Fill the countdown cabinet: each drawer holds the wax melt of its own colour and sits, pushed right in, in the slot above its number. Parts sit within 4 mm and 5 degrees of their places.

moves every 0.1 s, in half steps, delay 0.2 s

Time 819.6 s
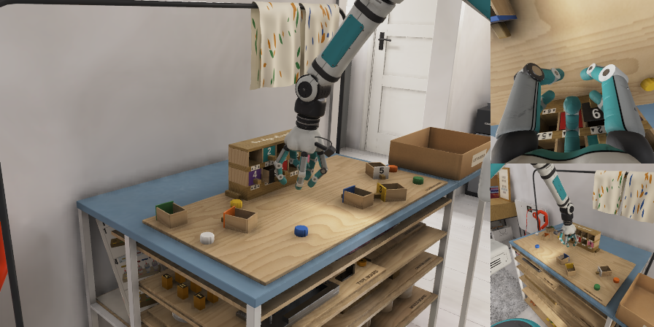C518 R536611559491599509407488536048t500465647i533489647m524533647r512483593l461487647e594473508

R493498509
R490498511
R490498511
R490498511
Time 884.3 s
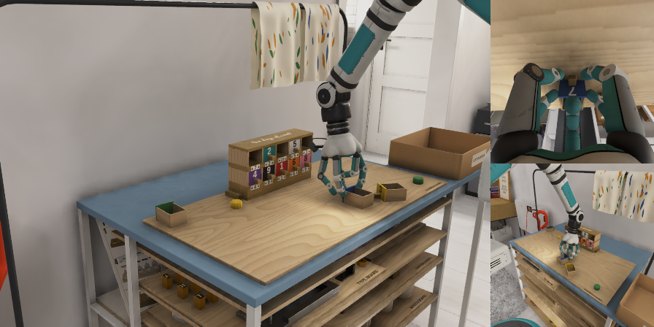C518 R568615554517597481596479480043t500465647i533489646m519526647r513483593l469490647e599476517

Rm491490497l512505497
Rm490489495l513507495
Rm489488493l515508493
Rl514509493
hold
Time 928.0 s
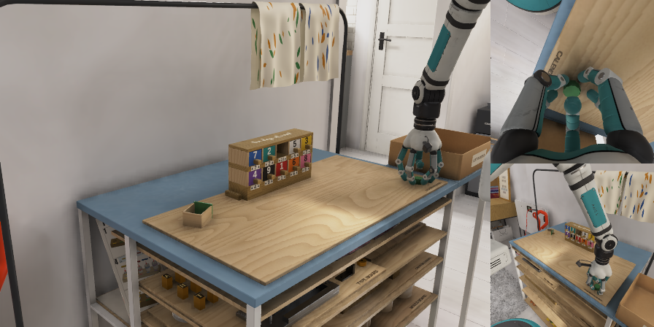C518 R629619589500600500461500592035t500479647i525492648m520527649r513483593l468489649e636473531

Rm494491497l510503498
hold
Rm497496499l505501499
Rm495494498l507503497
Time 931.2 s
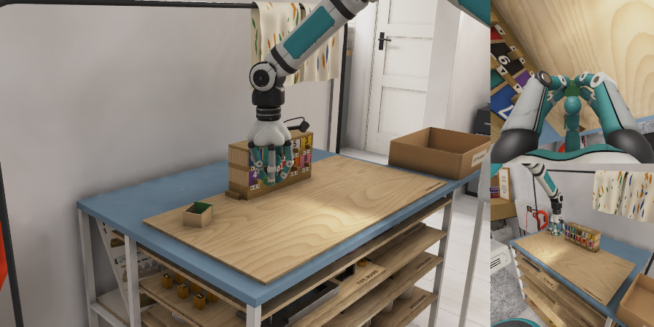C518 R512602535504600502452504412025t500480646i519493647m512516648r513483593l480493647e581477496

R392494451500440502500t500502499i500501499m496495496l510504497
R403494455500444502500t500503497m494493494l512505494
R418494463500452502500t500504497i498501499m492490494l511505494
R441494474500466502500
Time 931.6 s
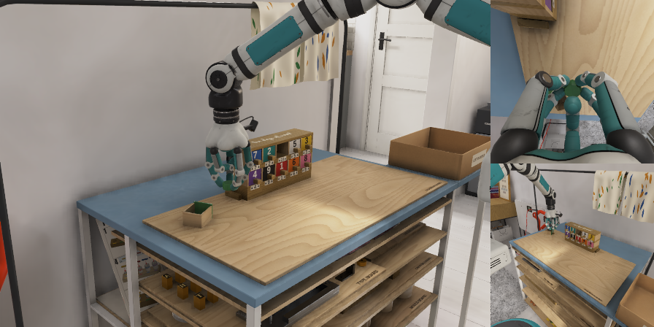C518 R484601523503600504504504400026t500480647i521494647m513517647r513483593l481494649e568494489

R464496483500478502500
R483498492
hold
hold
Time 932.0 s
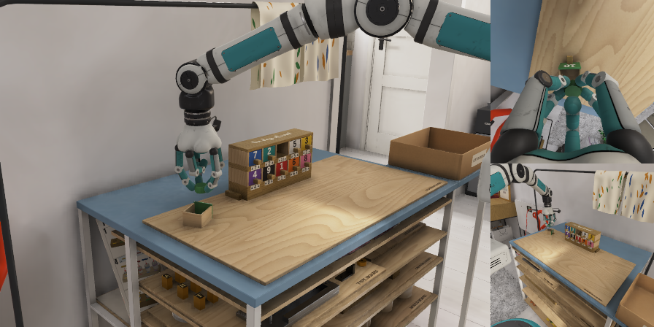C518 R473600517502600504527504404026t500480646i521494647m513517647r513483593l482494648e564503487

hold
hold
hold
R504496503
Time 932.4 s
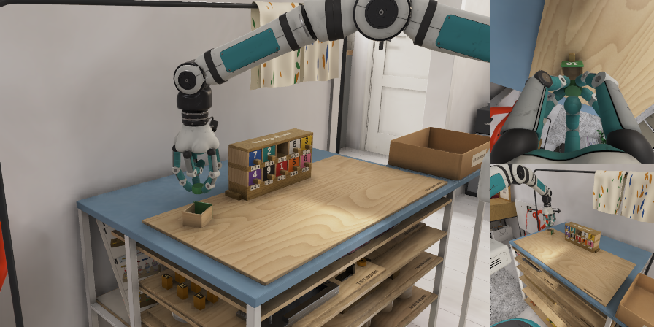C518 R472600517502600504526504404026t500480646i521494647m513517647r513483593l482494648e564503487

hold
R504498503
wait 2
R504518501
R504538501
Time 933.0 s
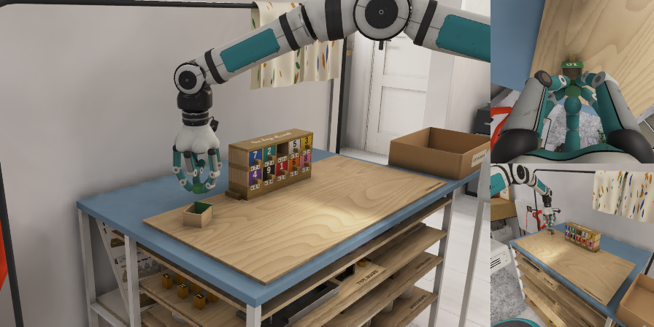C518 R472600518502600504526504404026t500480646i521494647m513517647r513483593l482494648e564503487

R502546500
R502536500
R504522499
hold
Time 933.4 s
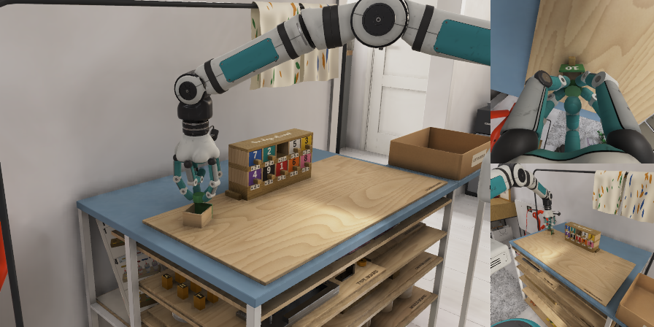C518 R472607518502600504526504404026t500480646i521494647m513517647r513483593l482494648e562507488

hold
hold
Rt500489500i508498499m505507499l492497500
Rt500490497i507498499m505506499
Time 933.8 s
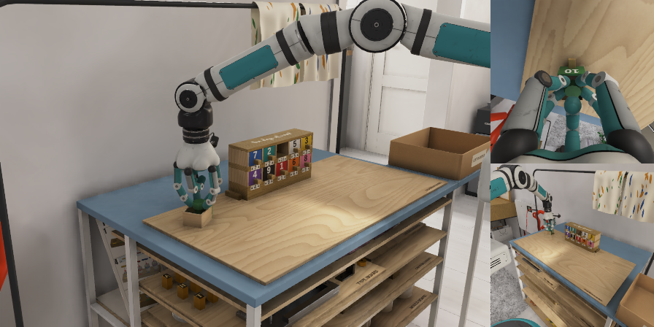C518 R473610518502600504526504404026t500480646i521494647m513517647r513483593l482494648e562508488

Rt500489497i507498499m505506499l492498500
Rt500490500i509496501m505508500l493498499
Rt500494503i507497501m506509501l493498499
Rt500498503i504498501m506509501l492497499
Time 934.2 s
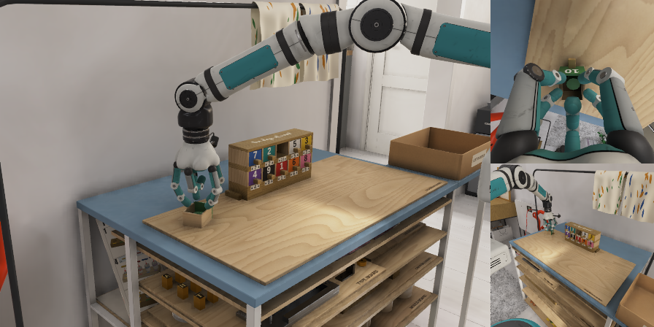C518 R473610518502600504526504404038t500469643i527492645m518523646r513483593l474492648e562508488

Rl490497500
Rm502503500
hold
hold
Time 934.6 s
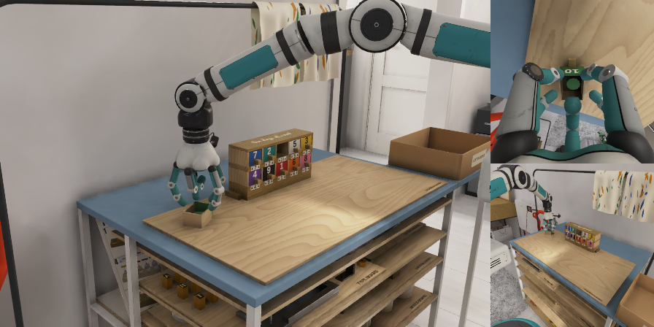C518 R473610518502600504526504404048t500465646i533490647m524532647r513483593l465489647e562508488

R499478508502504502500
R494462517505510505500
R482462544510524513500
R471472567515536522500
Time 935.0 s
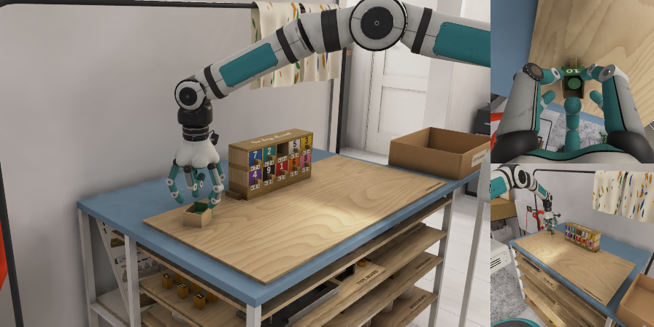C518 R472608519501600505524505403048t500465646i533490647m524533647r513483593l462488647e562508488

R465480578519540523500
R466484572521540521500
R472488555518532517500
R483488536513520512500
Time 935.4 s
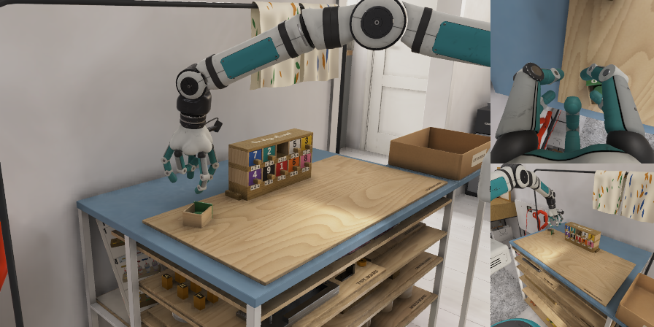C518 R465602533490598518497518402048t500465646i533490647m524533647r513483593l462488647e563507490

R493492519507510505500
hold
hold
hold
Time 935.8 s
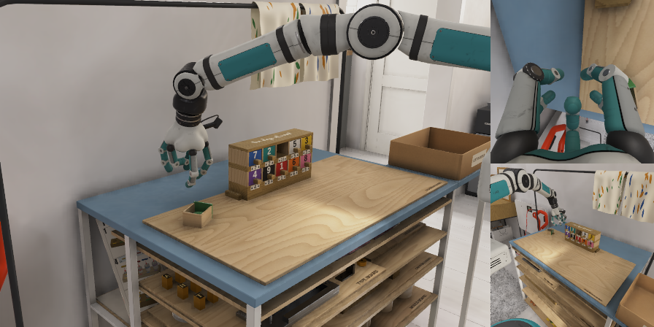C518 R461601540487595527482525405048t500465646i533490647m524533647r513483593l462488647e562512491

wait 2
Rm509514501
Rm510515502
Rm510515501
Rm511515499
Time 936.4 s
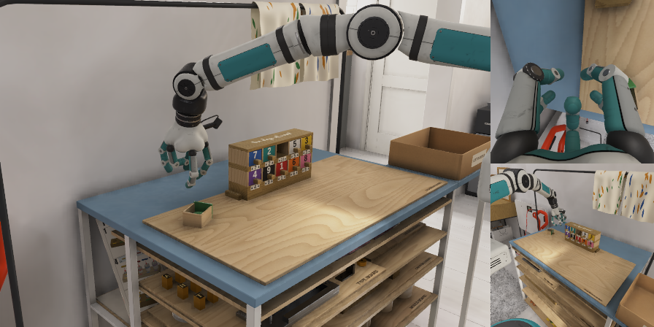C518 R461601540487595528482525405051t500465646i533490647m526535647r513483593l462488647e562512491

Rm511515498
Rm511515497
Rm511515496
Rm511515495
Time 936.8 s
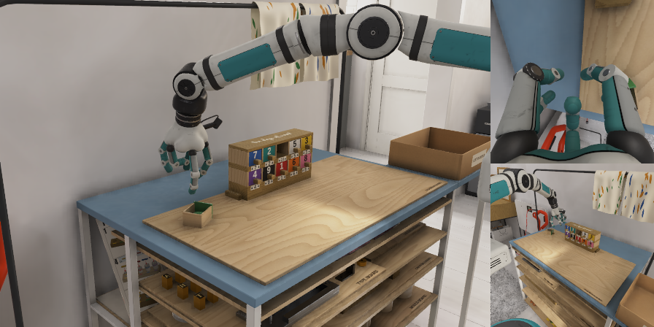C518 R461601540487595528482525405069t500465646i533490647m542558647r513483593l462488647e562512491

Rm511514494
Rm509512494
Rm507509495
Rm505507497
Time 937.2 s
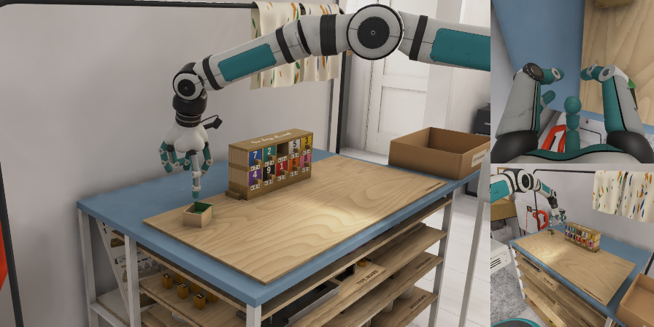C518 R461601540487595528482525405082t500465646i533490647m553574642r513483593l462488647e562512491

Rm503505498
Rm503505498
Rm503505497
Rm503505497
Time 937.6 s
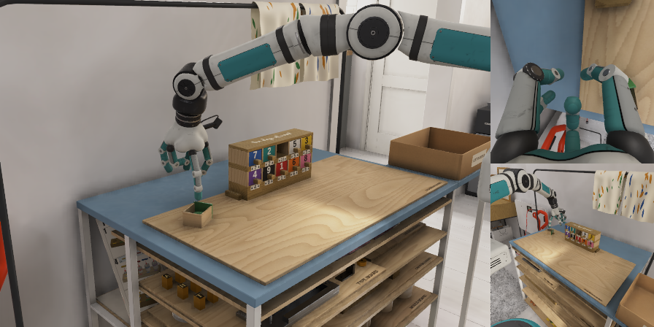C518 R461601540487595528482525405091t500465646i533490647m561584637r513483593l462488647e562512491

Rm503504497
R502500500
R504512501m501501499
R504526499
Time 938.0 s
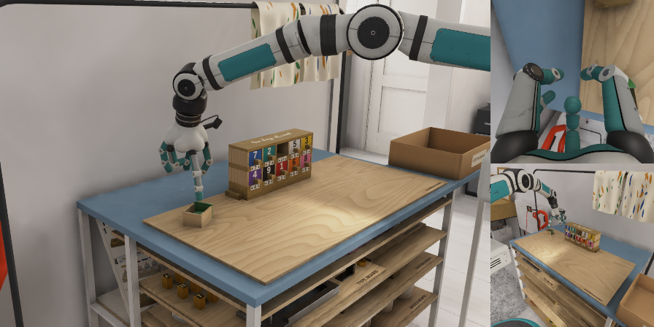C518 R461601540487595528482525405095t500465646i533490647m565590634r513483593l462488647e562512491

R504530499
R504528499
R504522499
R504516501
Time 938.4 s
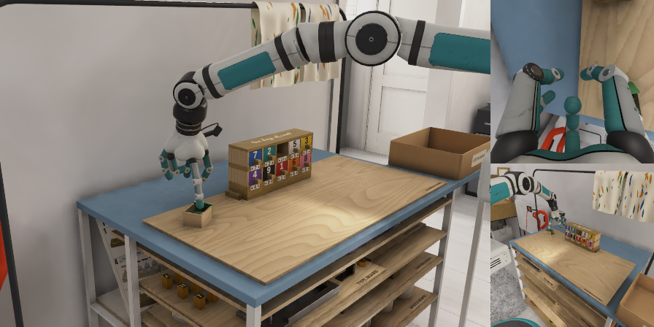C518 R461607540487595528482525405096t500465646i533490647m565591633r513483593l462488647e562515491

hold
R504500501
hold
Rm501499501
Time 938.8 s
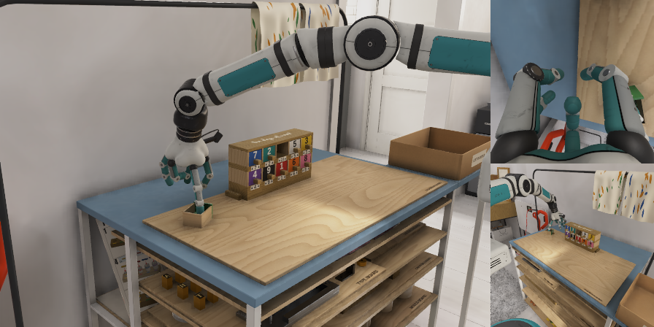C518 R461610540487595528482525405096t500465646i533490647m566591633r513483593l462488647e561517492

R502498500
Rm500499502
R502500500
Rm499499501
Rm500501498
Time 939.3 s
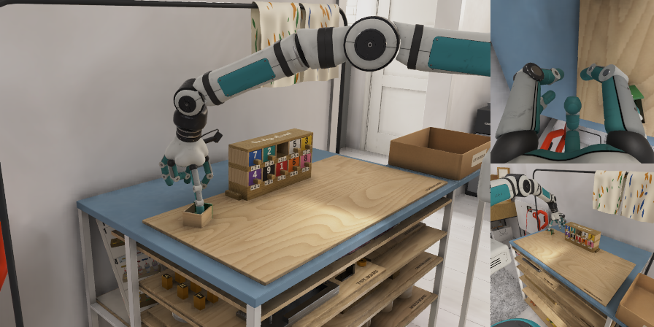C518 R461610540487595527482525405096t500465646i533490647m567591634r513483593l462488647e561517492

Rm501504495
Rm499502498
Rm497499500
Rm498499501
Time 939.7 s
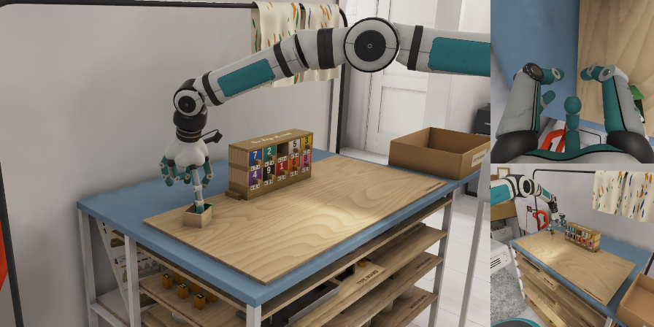C518 R461610540487595527482525405097t500465646i533490647m567592632r513483593l462488647e561518492

Rm501501499
Rm503500500
R504500501m502496503
Rm500494505
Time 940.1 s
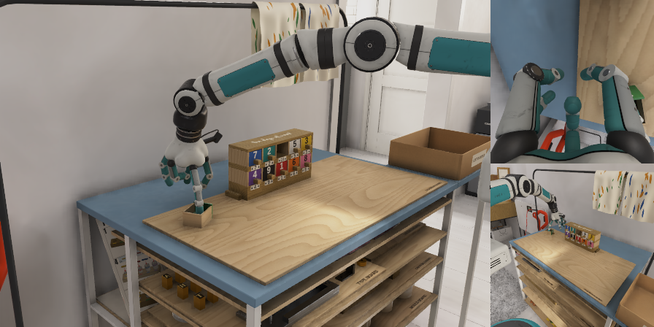C518 R461610540487595527482525405096t500465646i533490647m565592632r513483593l462488647e561518492

Rm499494505
Rm498495504
R500500502m497496503
R498500502m498500500
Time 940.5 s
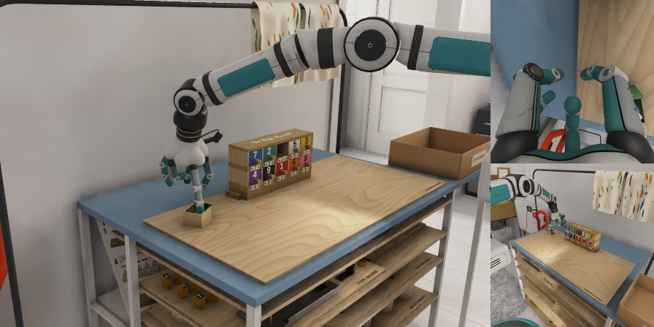C518 R461610540487595527482524405096t500465646i533490647m567589635r513483593l462488647e561518492

Rm499503497
R502500500502500502500m497504498
R502494500m496503499
R502484500m497503499
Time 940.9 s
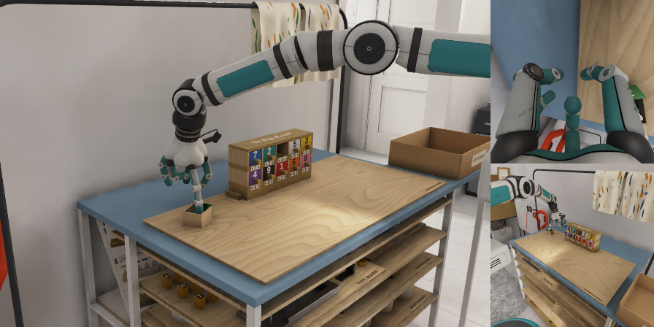C518 R461610540487595527483525405096t500465646i533490647m565591633r513483593l462488647e561519492

R502472500m501502498
R502462500m503499500
R504462501m503498501
R504468501
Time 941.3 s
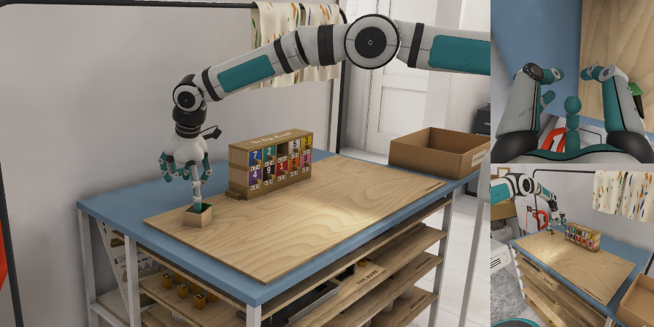C518 R460605540486595527482525405097t500465646i533490647m564593632r513483593l462488647e562515491

R504480501m500498501
hold
hold
hold
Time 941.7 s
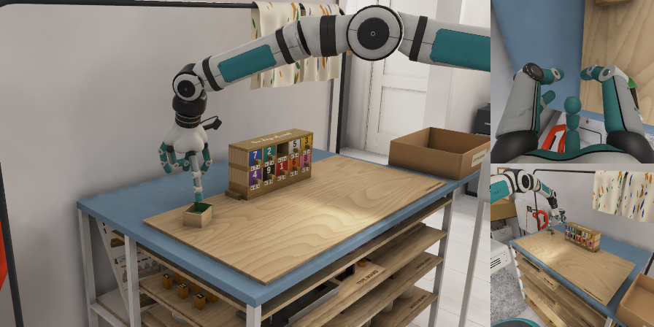C518 R461601540486595528482525405096t500465646i533490647m566591633r513483593l462488647e562512491

Rm494491508
Rm490486510
Rm490486509
Rm489485508
Rm489485507
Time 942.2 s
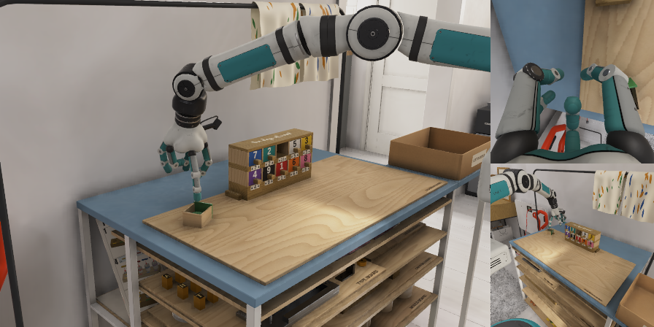C518 R461601540486595528482525405086t500465646i533490647m557578642r513483593l462488647e562512491

Rm489485506
Rm489485504
Rm489485503
Rm489484502
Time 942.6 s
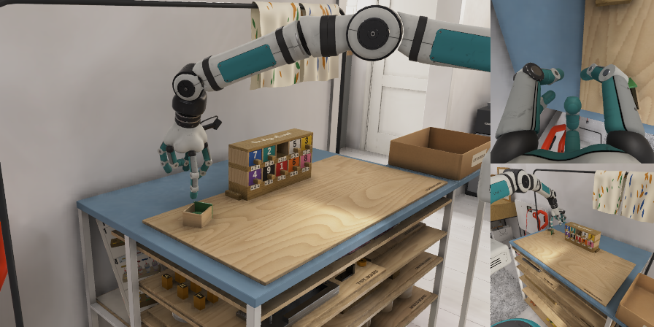C518 R461601540486595528482525405073t500465646i533490647m546563649r513483593l462488647e562512491

Rm489485501
Rm492489499
Rm494492498
Rm496494498
